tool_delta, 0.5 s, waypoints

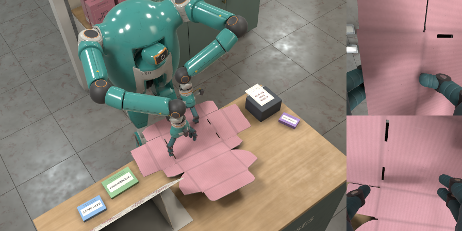R -70 1400 981, 3 100 -1, 75 -1 66, 106, tips 0 -62 145, 12 61 147, -12 61 147. L -25 1442 1153, 11 97 -23, 43 -26 -87, 40, tips 0 29 129, 12 -28 131, -12 -28 130. Base. Camera 1459, -6 77 63, 100 8 0

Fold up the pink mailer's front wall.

R513507528502504529500t500500500i500500500m500500500 L500500501500500500499t500500500i500501500m500500500 B500500500
